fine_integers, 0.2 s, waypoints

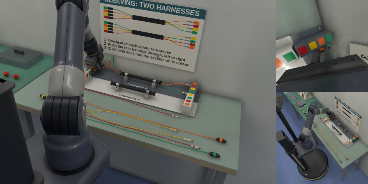R 625 258 44, 50 4 -87, 86 9 50, 14. Base. Camera -380 -430 691, 76 34 -55, 44 -89 6
62476,25796,4379,18317,20329,5315,1439,0,0,0

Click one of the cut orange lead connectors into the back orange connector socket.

62353,26764,4405,18308,20413,5474,42,-2,12,2
